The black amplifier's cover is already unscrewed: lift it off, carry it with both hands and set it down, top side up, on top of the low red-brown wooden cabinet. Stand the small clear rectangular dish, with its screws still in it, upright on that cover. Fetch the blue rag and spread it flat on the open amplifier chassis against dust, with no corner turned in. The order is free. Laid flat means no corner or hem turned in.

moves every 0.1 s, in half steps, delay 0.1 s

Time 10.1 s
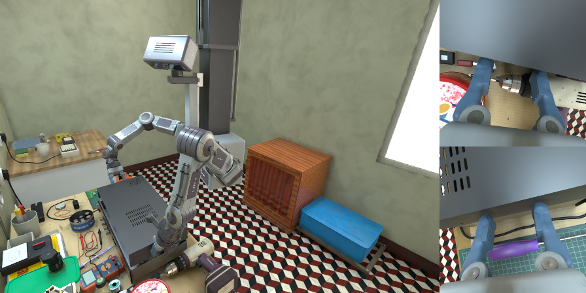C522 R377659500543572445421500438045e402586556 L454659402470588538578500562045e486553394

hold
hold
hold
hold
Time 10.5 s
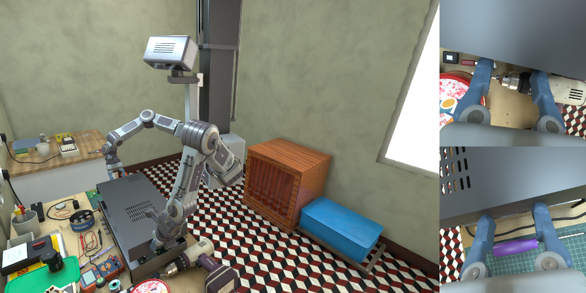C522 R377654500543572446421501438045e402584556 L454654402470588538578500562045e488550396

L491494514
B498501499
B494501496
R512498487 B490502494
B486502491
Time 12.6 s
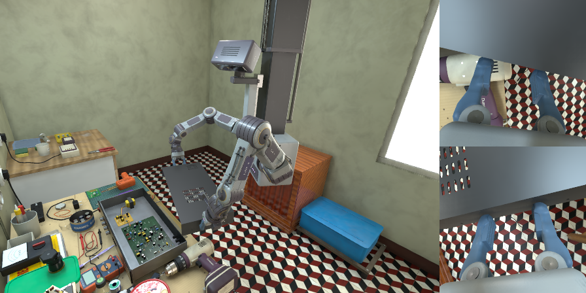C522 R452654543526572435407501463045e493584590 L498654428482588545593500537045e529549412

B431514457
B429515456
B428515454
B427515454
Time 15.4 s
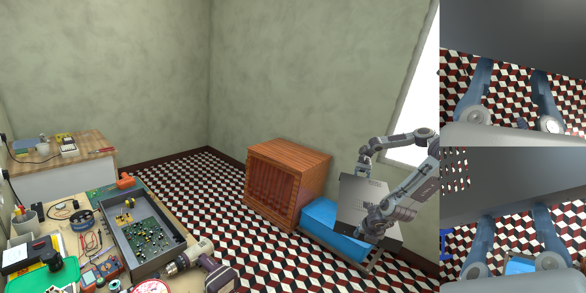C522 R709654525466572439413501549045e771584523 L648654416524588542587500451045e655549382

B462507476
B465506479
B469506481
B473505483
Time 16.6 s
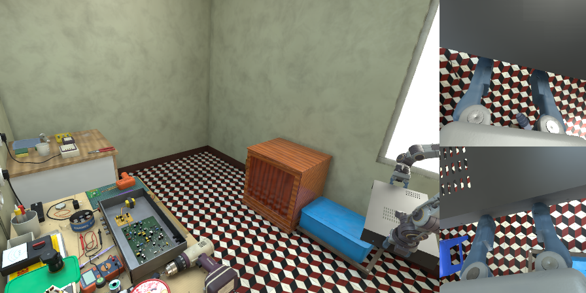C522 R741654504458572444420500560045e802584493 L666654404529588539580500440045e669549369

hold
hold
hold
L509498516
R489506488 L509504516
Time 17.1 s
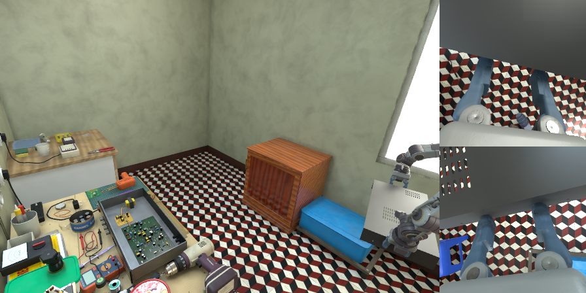C522 R741654504458572444420500560045e802584493 L666654404529588539580500440045e669549369

R494512484498502501500 L506512516503502497500
R500530482498504501500 L503530519503504497500
R506554476497508503500 L497550524503508497500
R509578474497510503500 L489572530504512499500
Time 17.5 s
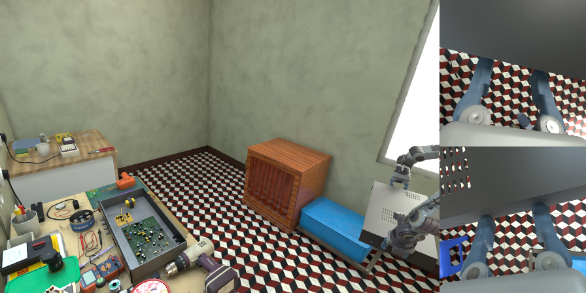C522 R741657503458572445421500562045e803585494 L665657405530588538579500439045e667551370

R511594470497512503500 L486592533506514498500
R514594467498514501500 L488598535506514498500
R514590467498514501500 L489594533506514498500
R511580470497512503500 L494574532504512499500
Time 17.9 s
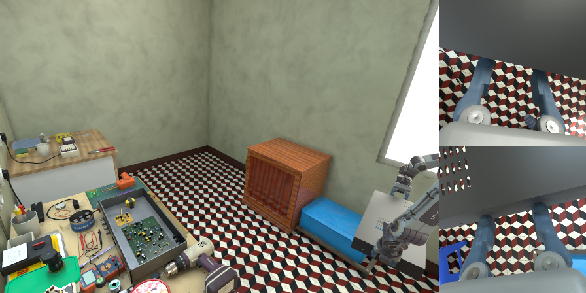C522 R745673500453572449427500568045e807594494 L661673408533588535573500432045e657567378

R505560475497508503500 L501556526
R496538480 L504534520504504499500
hold
hold
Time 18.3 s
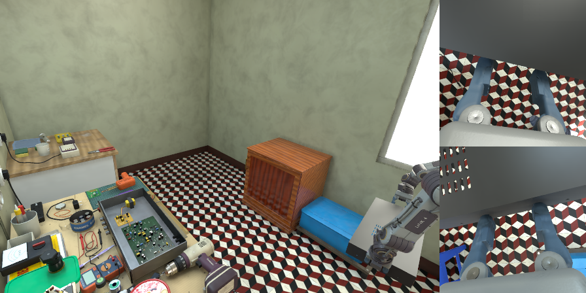C522 R747681498451572451429501571045e809599494 L660681410534588534571500429045e655574380

hold
R486498491
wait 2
R489496488 L509498516
B502501499
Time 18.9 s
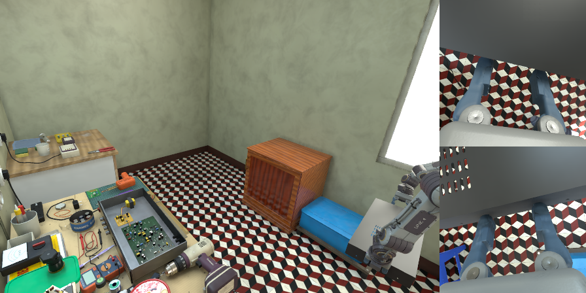C522 R747682498451572451429500571045e808599494 L660681410534588534571500429045e655575380

B505502497
B508504495
B512506493
R485498489 B515508491
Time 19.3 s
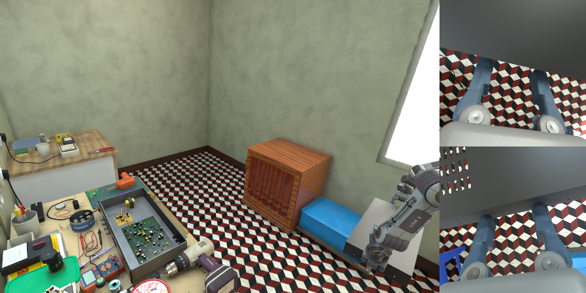C522 R746682499450572451431501572045e807599495 L657682413534588533570500428045e652575383

B518509489
L510496515505500496500 B521510487
B525512485
L510496515 B528514483
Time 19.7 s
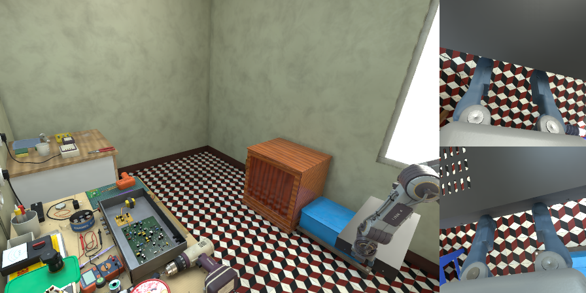C522 R742682504449572453433501574045e802599497 L649682420536588532567500426045e643575391

B531515481
B534516480
B537518478
B540519476
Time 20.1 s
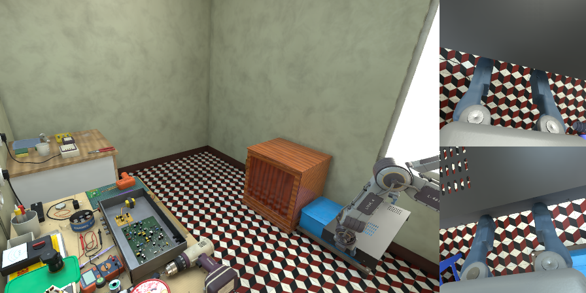C522 R734682511446572456438501578045e794599501 L637682433538588530562500422045e629575404

B542520474
B545521473
B548523471
B550524470
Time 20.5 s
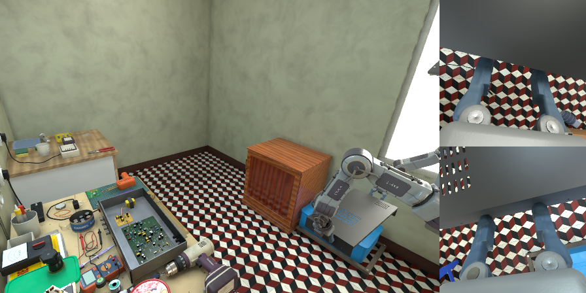C522 R726682522443572461444501583045e785599506 L623682452540588527556500417045e612575424

B553525468
B555526467
B557527466
B559527465
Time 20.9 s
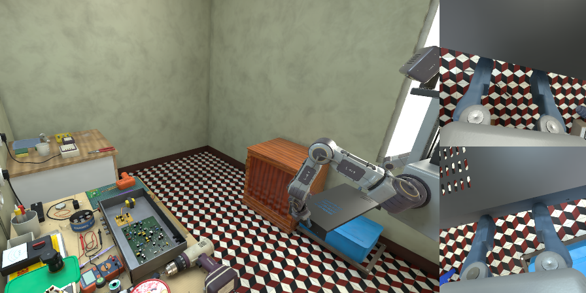C522 R716682535439572466452501588045e773599515 L607682476542588523548500412045e593575449

B561528463
B563529462
B564530461
B566530461
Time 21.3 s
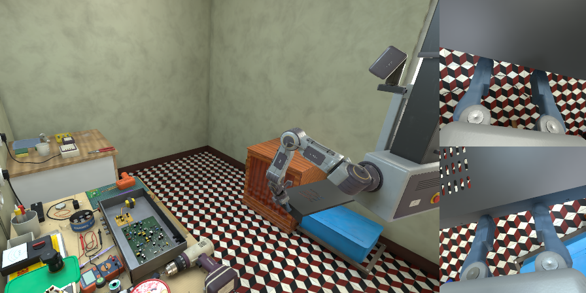C522 R708682550436572472461501592045e764599522 L593682501544588519539500408045e580575471

B567531460
B568531459
B569532458
B570532458
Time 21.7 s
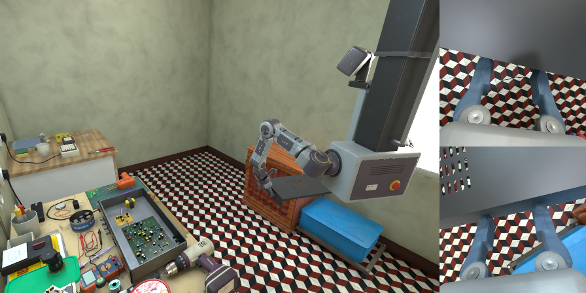C522 R699682569433572480472501596045e753599535 L580682534546588513528500404045e563575506

B571533458
B572533457
B572533457
R484496500 B572533457
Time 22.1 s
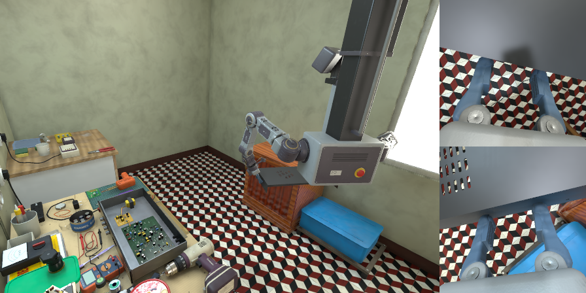C522 R692682593431572490486501599045e739599553 L569682575548588507514500401045e548575554

B572533457
B572533457
B571532457
B571532457
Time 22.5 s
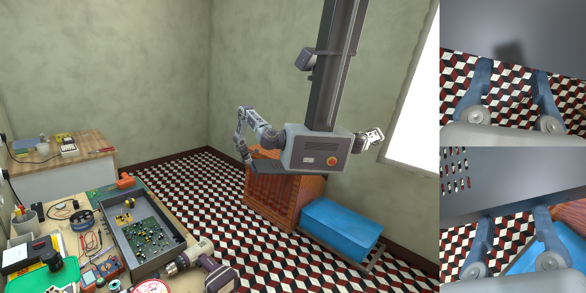C522 R689682615430572499499501600045e731599569 L565682613548588501502500400045e541575594

B571532457
B570532458
B569532459
B568532460
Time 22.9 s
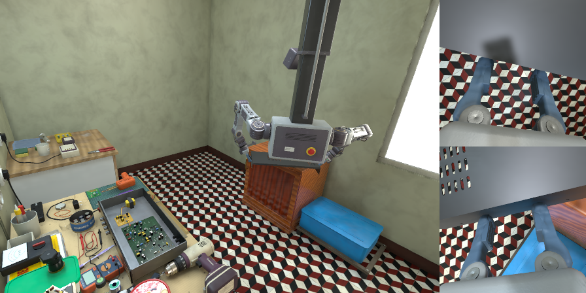C522 R689682636431572507511501599045e725599586 L566682649548588495489500401045e539575634

B566531460
B565530461
B564529462
B562529463
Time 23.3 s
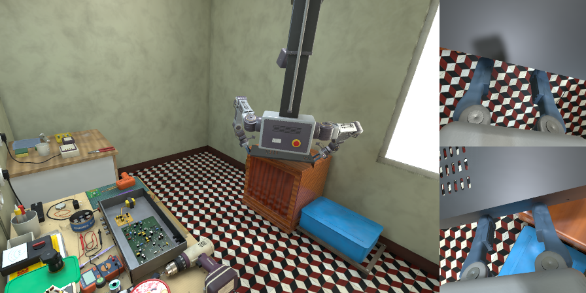C522 R691682656432572515522501597045e721599603 L570682683547588489478500402045e542575672

B560528464
B558527465
B556526466
B554525467
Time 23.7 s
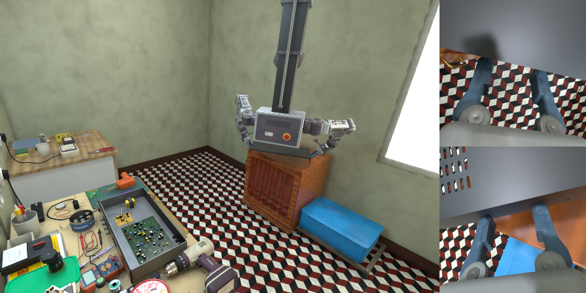C522 R695682674434572522532501595045e719599617 L577682714546588484468500405045e548575705

B552524469
B549523470
B547522472
B544521473
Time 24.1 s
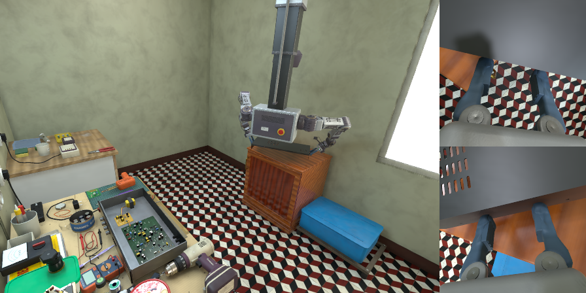C522 R700682689436572528540501591045e719599630 L586682739544588480460500409045e557575732

B541520475
B538519477
B536517479
B533516480
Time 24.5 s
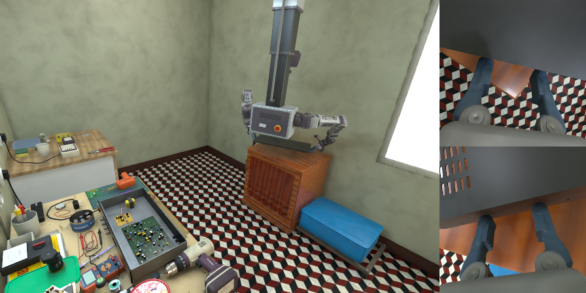C522 R704682700438572532547501588045e719599640 L594682758543588477453500411045e564575753

B529514482
B526513484
B523511486
B520510488
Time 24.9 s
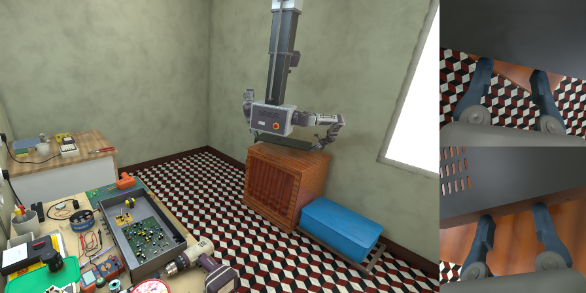C522 R708682707440572535551501586045e720599647 L601682770541588475449500414045e571575767

B517508490
B514507492
B510505494
B506504496
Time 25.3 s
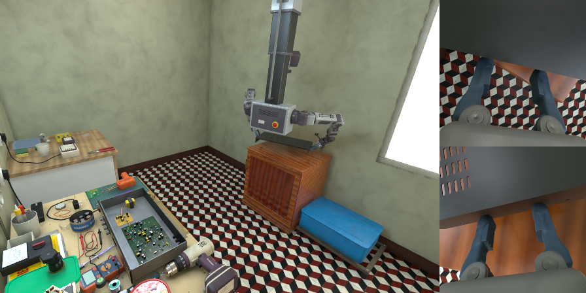C522 R710682712441572537553501585045e720599651 L605682777541588474447500415045e575575775

B503502498
hold
hold
R488498511
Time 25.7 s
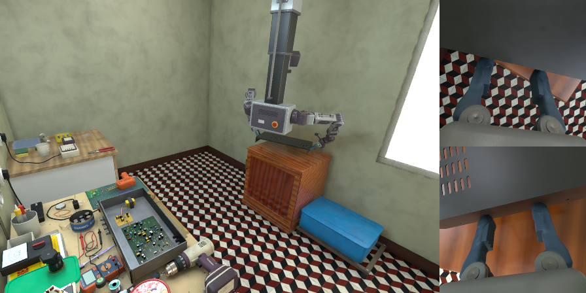C522 R710682712441572537553501585045e720599651 L605682778541588474447500415045e575575776

R488500508503500503500 L516498491
R487502501503502503500 L520500493499502496500
R485506486503506503500 L529502493499506496500
R486506472501510502500 L541506496499512496500
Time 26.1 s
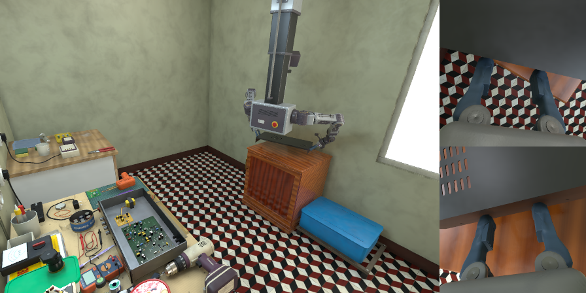C522 R710682711441572537554500584045e720599651 L605682778541588474446500416045e575575776

R482512455501516502500 L550512496499516496500
R484520445501518504500 L557516495499520496500
R483522438501520504500 L557518493499520496500
R481522432501522504500 L561520494499522496500
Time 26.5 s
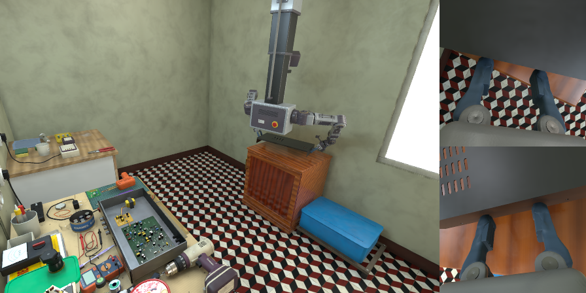C522 R710685703445572542561500579045e720599643 L611684778538588471439500421045e579578776

R482524434503522503500 L560522496499522496500
R482526436503522503500 L558522497499522496500
R483520444501520502500 L557522501497522497500
R479520449501520502500 L549522505497520497500
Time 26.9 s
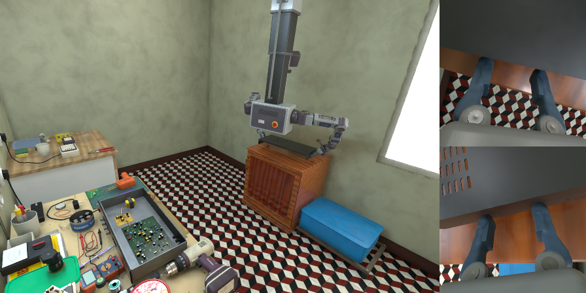C522 R708689692450571549570501571045e718601631 L619688779535587466430501429045e585583776

R481516466501516502500 L539516506499516498500
R482512479501512502500 L530512503500512497500
R485508492501508502500 L518506500
R489506496 L513504497
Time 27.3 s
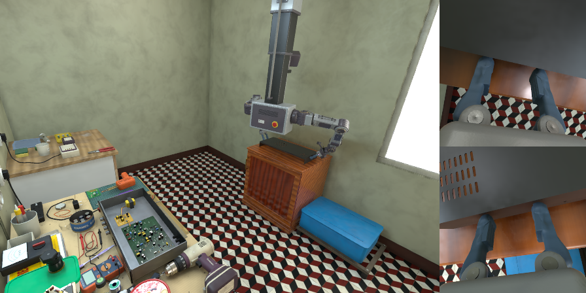C522 R705692686454571553576500565045e715602624 L624691780532587463424501435045e589589776

hold
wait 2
R493502504 L506502492
R491506505 L509508489
R490510506 L511512488
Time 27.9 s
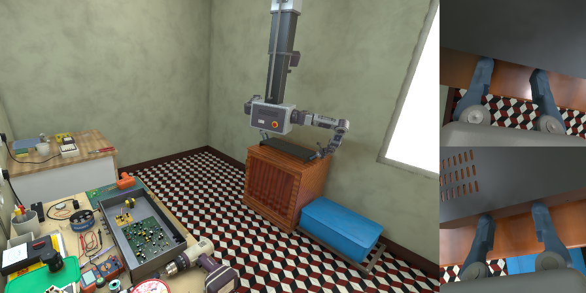C522 R705692685454571554577501564045e715602623 L625691780533587463424501435045e589589776

R488516508 L511516485
R500498500500500500500 L499500498500500500500
L499496498
hold
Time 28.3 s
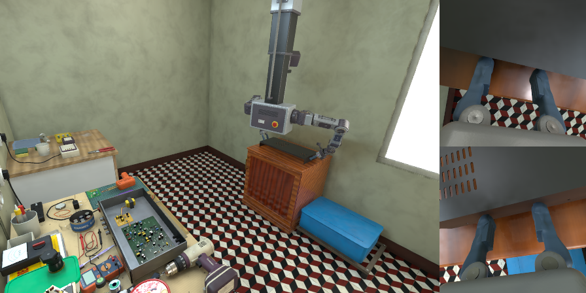C522 R705693685454571553576501565045e715602623 L625692780533587464424501435045e589590776

hold
hold
R503498497 L497498503
R505498493 L495498507
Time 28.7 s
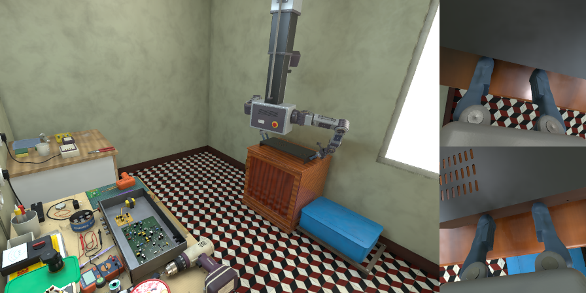C522 R705692685454571553576501565045e715602623 L625691780533587464424501435045e589589776

R509498486 L489496512
R514494483 L486494517
R517480480 L483480520
R517464480 L483462520
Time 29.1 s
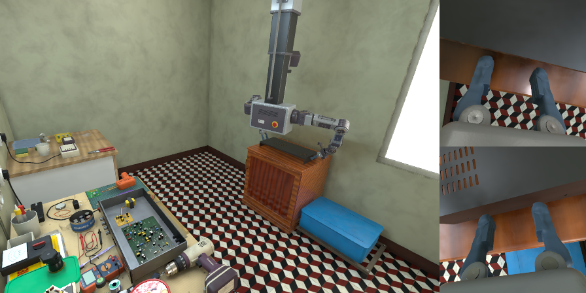C522 R706692683454571554576501564045e714602622 L623691782533587464424501435045e588589776

R512442489500494497500 L486440515503504500500
R506426500500488494500 L492426509503510500500
R494418518499476487500 L501420502507518502500
R486420533500464482497 L508420493511528501497
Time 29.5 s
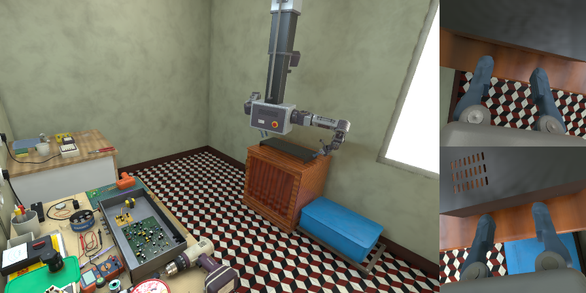C522 R708681682454572552573498568045e710601614 L621680784531588464421503438045e586580775

R480430550502450475500 L515430487515538502500
R474438562501440470496 L518440481518546503496
R471446567501434467500 L521448482520550501500
R470448572501432465500 L523452480520552501500
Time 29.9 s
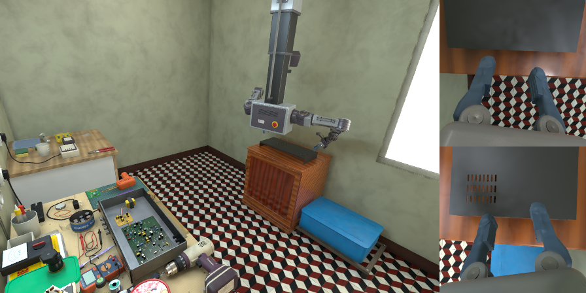C522 R704670691452579538549489586041e715597621 L624669782522592467409507458041e592569768

R470452572501432465500 L520454480521554500500
R470452572501432465497 L520454480523554502497
R472452572501432465500 L523454480523554502500
R472452572503432463500e502444618 L523454480521552503500
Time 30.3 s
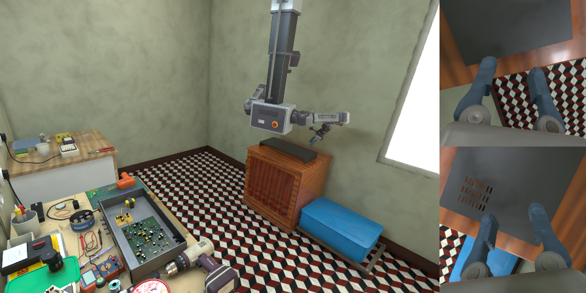C522 R700663702458588521511482598038e719588638 L627662779513595473401510488038e599562759

R472450572503430463500 L523454480521552503500
R471450573501432465497 L523452480521552503497
R471450573501432465500 L523452480523554502500
R471452573501432465500 L523452480521552500500e513464439
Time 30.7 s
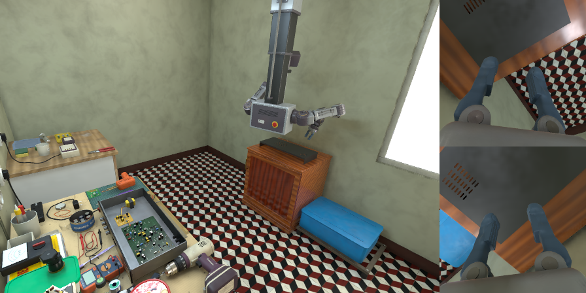C522 R695655714471595508470483594035e717578657 L631654776505598482402508518035e604556748

R472450575501432465500 L523454480520552501500e501464446
R474452573501432465500 L521454482520552501500e492464454
R475454569501438467500 L521458484520548501500e490468458
R479460561502444472497 L519462486518542503497e491472463
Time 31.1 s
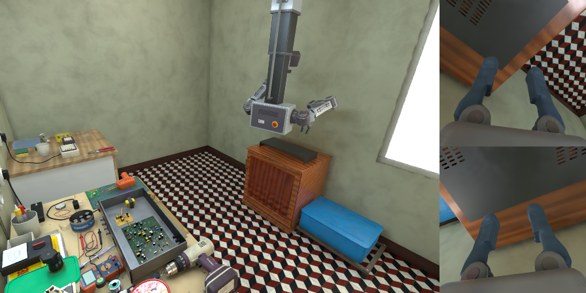C522 R691647725489599501435492576035e708568674 L634647773501600493411504546035e604550740

R483468547502458477500 L515470487514534501500e491480471
R488478532501470483500 L511478491510524502500e493486480
R494488518 L506488495506514500500
R498494510502492496500
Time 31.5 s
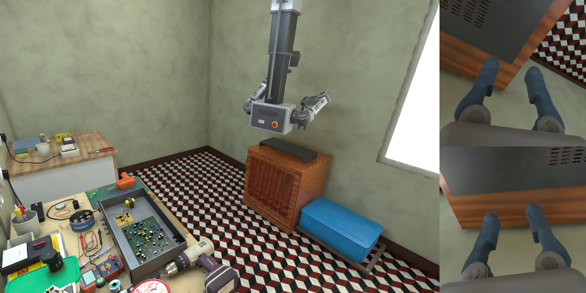C522 R689643731499600500422499562032e702564680 L636643771500600499419500559032e603548736

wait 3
L500500500
hold
hold
B500501502
B501506506
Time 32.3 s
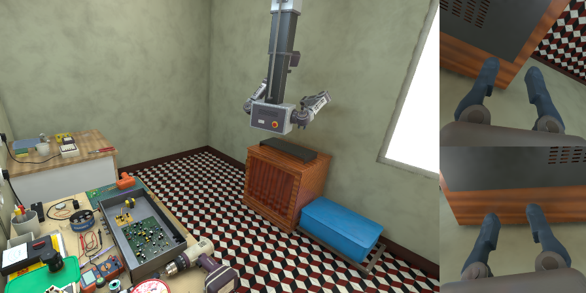C522 R689642732500600500420500560032e700563681 L637643771500600500420500560032e602547736

B501512513
B502519521
B503526529
B503532536
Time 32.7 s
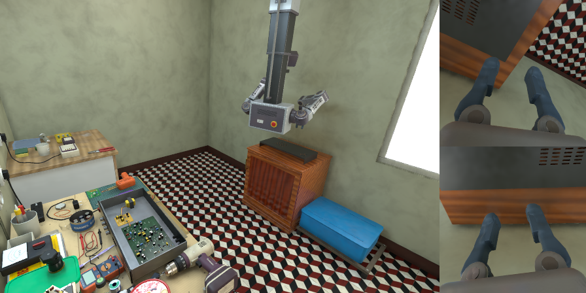C522 R684642738500600500418500558032e697563687 L630643775500600500418500557032e597547739

R497500503 B503538542
B504544549
B504549555
B504554560
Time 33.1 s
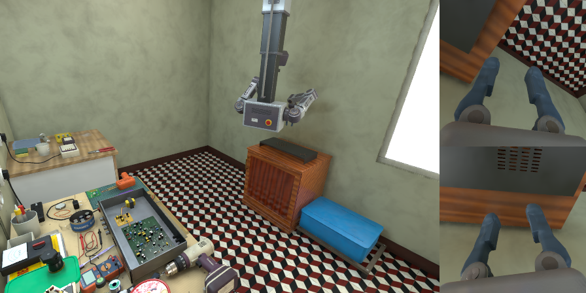C522 R664643757500600500412500548032e683563708 L606643787500600500412500547032e578547748

B504559565
B504563569
B504566573
B504569577
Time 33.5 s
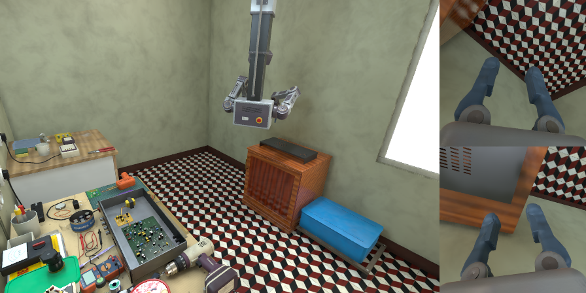C522 R623642785500600500404500528032e647563745 L560642803500600500404500527032e536547758

B504571580
B503573582
B503575583
B504576584
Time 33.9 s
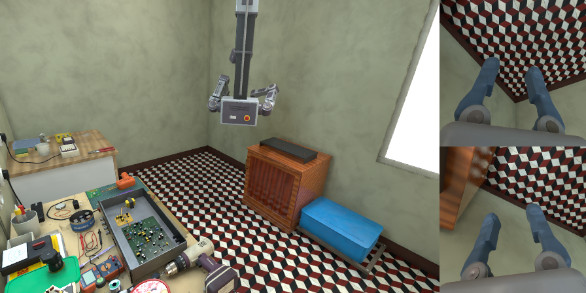C522 R572642805500600500400500505032e604563772 L507642807500600500400500503032e493547758

B504576584
B504575584
B504574582
B504572581
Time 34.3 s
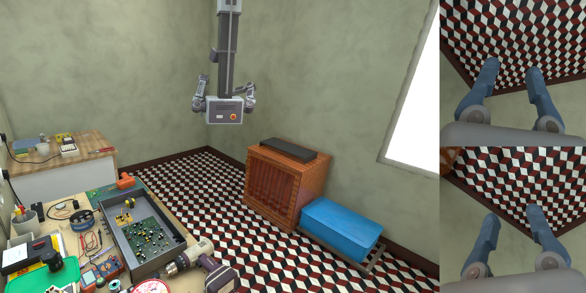C522 R522642812500600500401500483032e568563785 L458642800500600500402500482032e461547751

B503570578
L502500499 B503567575
B504564571
B504560567
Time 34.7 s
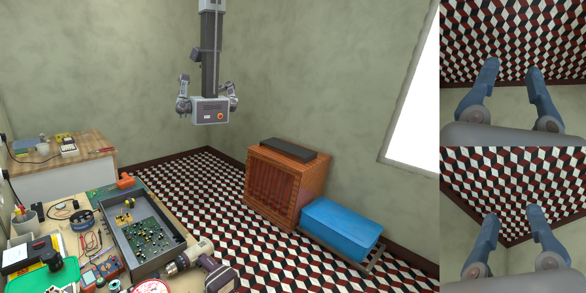C522 R469642807500600500408500461032e519563792 L409642781500600500408500460032e423547734

B504556562
B504551556
B504545551
B503539545
